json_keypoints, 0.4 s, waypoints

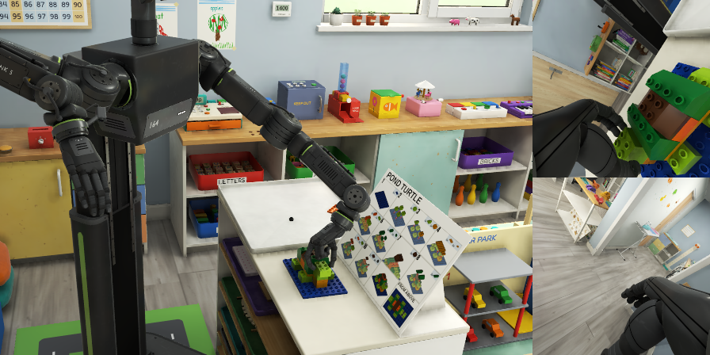R 278 -442 420, -1 0 -100, 92 -39 -1, 81, tips 13 -10 103, 18 89 104, 3 90 105, -11 90 102, -24 88 86. L 542 113 70, 19 -21 -96, 74 67 1, 41, tips 12 -13 104, 20 -66 105, 5 -66 105, -8 -34 54, -18 -33 48. Base. Camera 1008 -1177 910, -41 82 -40, 88 47 5
{"right": {"points": [278.3, -442.3, 540.1, 231.3, -422.7, 420.4, 324.0, -461.8, 419.8], "thumb": [12.6, -10.4, 103.3], "index": [17.7, 89.0, 104.3], "middle": [3.3, 89.6, 105.3], "ring": [-10.5, 89.9, 102.2], "little": [-23.6, 87.9, 85.7]}, "left": {"points": [519.4, 137.4, 185.6, 565.0, 133.0, 70.6, 519.8, 92.4, 70.3], "thumb": [12.1, -12.6, 104.3], "index": [19.9, -66.1, 105.2], "middle": [5.3, -65.9, 105.2], "ring": [-8.0, -34.0, 53.9], "little": [-18.2, -33.1, 48.3]}, "base": [0.0, 0.0, 0.000]}

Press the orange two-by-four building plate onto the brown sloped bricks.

{"right": {"points": [278.4, -442.3, 539.9, 231.4, -422.7, 420.2, 324.1, -461.8, 419.7], "thumb": [12.5, -10.3, 103.3]}, "left": {"points": [519.5, 137.4, 210.0, 565.0, 132.9, 95.0, 520.0, 92.5, 94.7], "thumb": [12.1, -12.7, 104.3], "index": [19.9, -66.7, 105.2], "middle": [5.3, -65.8, 105.2], "ring": [-8.0, -34.0, 55.5], "little": [-17.4, -33.2, 50.3]}}
